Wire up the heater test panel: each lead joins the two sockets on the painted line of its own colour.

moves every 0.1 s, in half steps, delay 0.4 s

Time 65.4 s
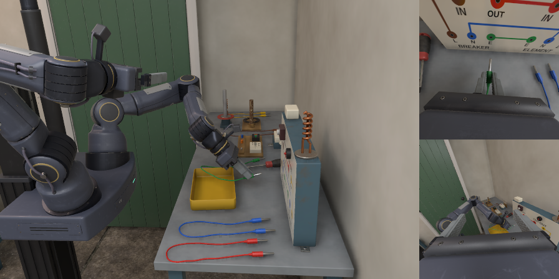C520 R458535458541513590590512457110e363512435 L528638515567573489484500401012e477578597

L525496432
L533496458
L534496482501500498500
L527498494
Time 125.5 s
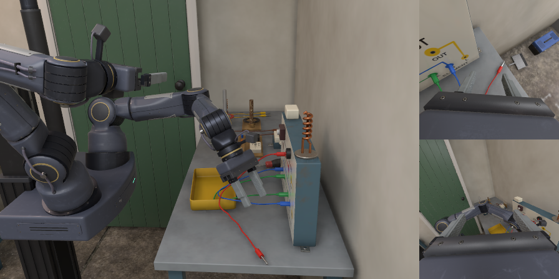C520 R458535458541513590590512457110e363512435 L522627451539582459427500432060e484581552

L504540495
L500518500
L499502502
hold
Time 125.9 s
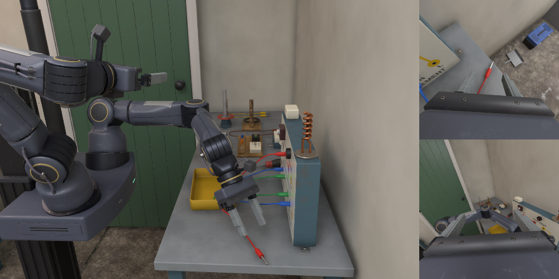C520 R458535458541513590590512457110e362512435 L521641442536582456422500437060e483589545

hold
hold
hold
hold
hold
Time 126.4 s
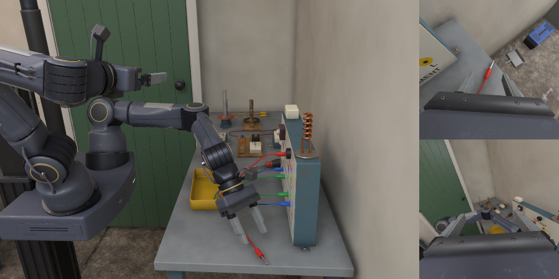C520 R458535458541513590590512457110e362512435 L521644442536582455422500437060e482590545

hold
L500502500500510500492
L503506499500520500479
L506510496500528500500
L504510493500534500466
L504512493500536500500
L504516495498532499500
L502528494498520499500
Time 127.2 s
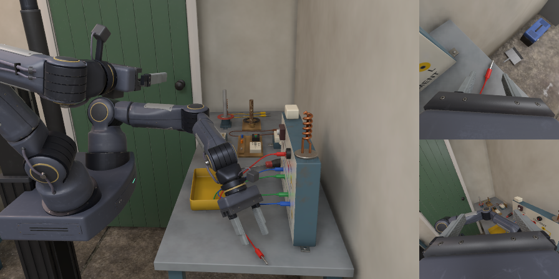C520 R458535458541513590590512457110e363512435 L522645441530582451415500448053e483592545

L502534494500508500500
L499522496
hold
L499498502
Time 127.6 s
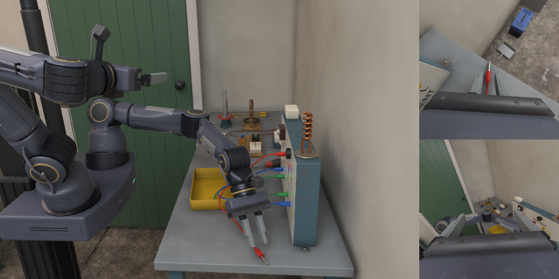C520 R458535458541513590590512457110e362512435 L523650440518582445405500467026e482598544

L499498504500500500488
hold
L499498502
hold
hold
